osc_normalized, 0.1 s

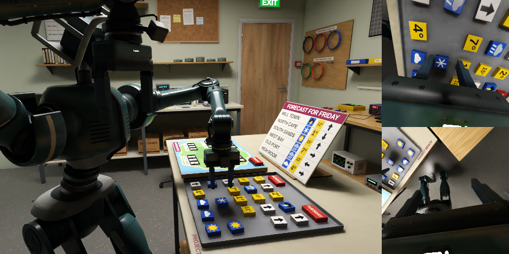R 358 -214 366, 0 0 -100, 0 -100 0, 110. L 430 151 64, 0 0 -100, 85 53 0, 50. Base. Camera 648 -583 433, -40 89 -22, 92 40 -2

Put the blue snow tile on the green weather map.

[0.000, 0.000, 0.000, 0.000, 0.000, 0.000, -1.00, 0.011, -0.038, -0.029, 0.000, 0.000, 0.000, 0.09, 0.000, 0.000, 0.000]
